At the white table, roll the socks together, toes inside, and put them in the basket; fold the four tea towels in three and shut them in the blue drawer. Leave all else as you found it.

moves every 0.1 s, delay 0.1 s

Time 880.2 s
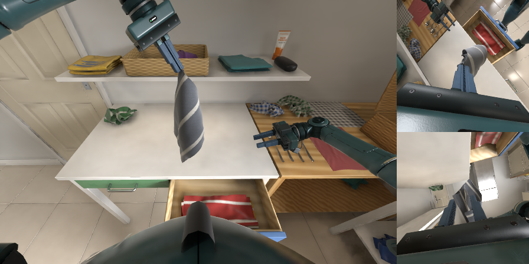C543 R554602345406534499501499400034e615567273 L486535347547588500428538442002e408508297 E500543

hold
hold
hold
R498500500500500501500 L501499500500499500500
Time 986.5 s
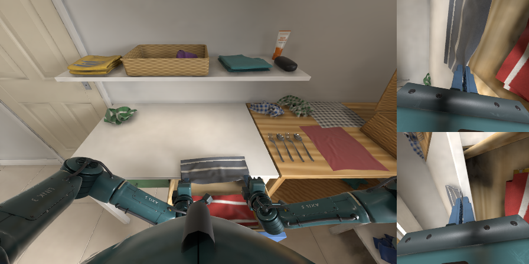C543 R550642328500549587501587451004e611571276 L486644324499550587501587450004e422581294 E500543

hold
R501500498497500500500 L500497501498500501500
R501497498494500500500 L501494502495500501500
R502492498490500500500 L501489503491500500500
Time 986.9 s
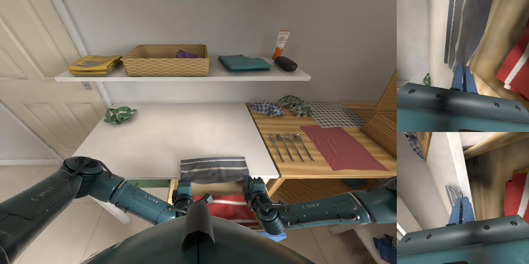C543 R550642328500551586501586449004e611571276 L486643324499551586500586449004e421581295 E500543

R502487497487500500500 L501485502488500500500
R502481498485500500500 L501480501486500500500
R501478498485500500500 L501478500485500500500
R501478498485500500500e508472503 L502478499485500499500
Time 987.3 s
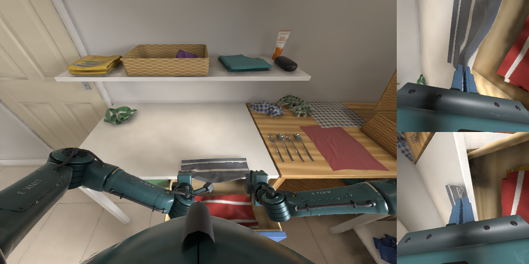C543 R551636327500566575501575434004e615563276 L486636325499566575500575434004e418575297 E500543

R501478497484500500500e506473503 L502478499485500500500
R501479496484500500500e506474502 L502479498484500500500
R501481495484500500500e504477502 L501481497484499500500
R501484493484500500500e503479502 L501484495484499500500
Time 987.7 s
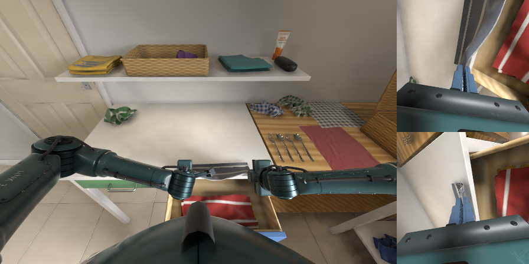C543 R551627326499581559501559419004e618553276 L487627325499581559500559419004e414567300 E500543

R501487491484500500500e501483502 L502487492484500500500
R502488490484501500500e501484502 L502488490484500499500
R502489489484501500500 L501488490484500500500
R502489489484500500500 L501488491484500500500
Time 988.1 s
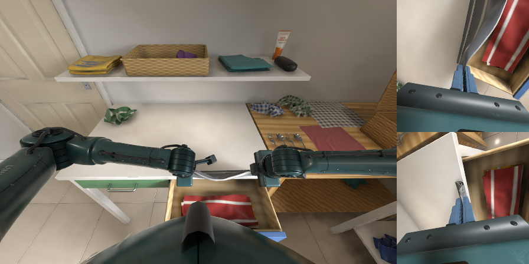C543 R552621322500592539501539408004e619545277 L488621321500592539501539408004e413562301 E500543

R502490490484500500500 L502490491484500500500e501491503
R501499492485500500500 L501500493486500500500e501497501
R501511495486500500500 L501511496487500500500e502503500
R501519497488500500500 L501519497488499499500
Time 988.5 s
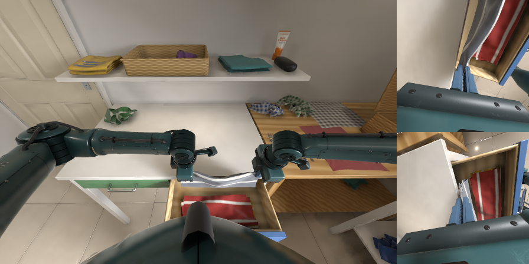C543 R552619318500598518501518402004e618541279 L488619318499598519500519402004e413559302 E500543

R501521498490500500500 L501520498490499499500
R500517498493500500500 L500516499493500500500
R500511499496500500500 L500511499496500500500
R500505500498500500500 L500505500498500500500
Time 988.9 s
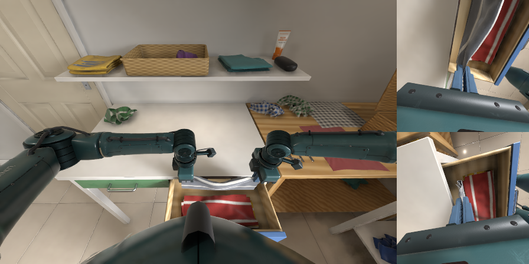C543 R553626317500600506501506400004e615543282 L488626317500600506501506400004e414563301 E500543

L500502500
hold
hold
hold
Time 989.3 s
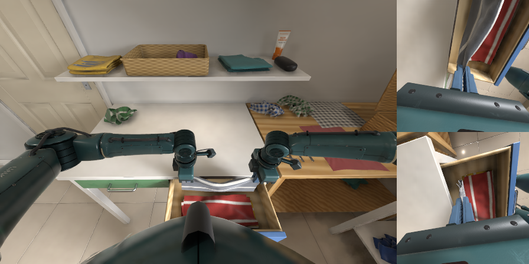C543 R552627317500600505501505400004e615544283 L488627317500600505501505400004e415563301 E500543

hold
hold
hold
hold
